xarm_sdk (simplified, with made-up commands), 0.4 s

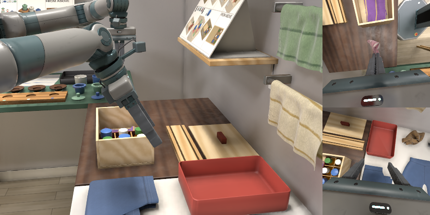R 594 -398 191, 50 0 -87, 0 -100 0, 90. L 560 186 212, 0 1 -100, -100 0 0, 2. Base. Camera 476 -1122 532, 18 92 -35, 98 -19 0
right.set_servo_cartesian([593.9, -397.7, 191.4, 179.9, -29.9, 0.1])
right.set_gripper_position(600)
left.set_servo_cartesian([560.4, 186.1, 211.7, 179.9, 0.3, -90.2])
left.set_gripper_position(15)
base.move(0.0, 0.0, 0.0)

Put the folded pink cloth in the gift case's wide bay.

left.set_servo_cartesian([567.5, 140.0, 228.4, 179.8, 0.3, -90.3])
left.set_gripper_position(0)
